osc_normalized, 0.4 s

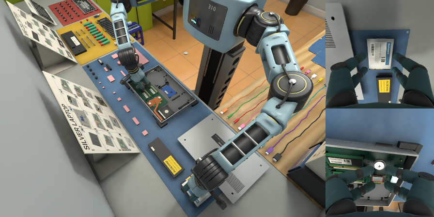R 415 -113 22, -19 -2 -98, 11 -99 0, 18, tips 19 -17 109, 19 17 109, -19 17 109, -19 -17 109. L 549 452 59, 0 0 -100, 100 -6 0, 57, tips 18 37 131, 19 -36 131, -19 -37 131, -19 36 131. Base. Camera 703 467 750, -33 -44 -84, -78 62 -2

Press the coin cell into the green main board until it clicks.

[-0.004, 0.002, 0.009, 0.004, 0.038, 0.000, 0.67, 0.000, 0.000, 0.000, 0.000, 0.000, 0.000, 0.000, 0.000, 0.000, 0.000, 0.000, 0.000, 0.000, 0.000, 0.000, 0.000, 0.000, 0.000, -0.02, 0.000, 0.000, 0.000, 0.000, 0.000, 0.000, 0.000, 0.000, 0.000, 0.000, 0.000, 0.000, 0.000, 0.000, 0.000]
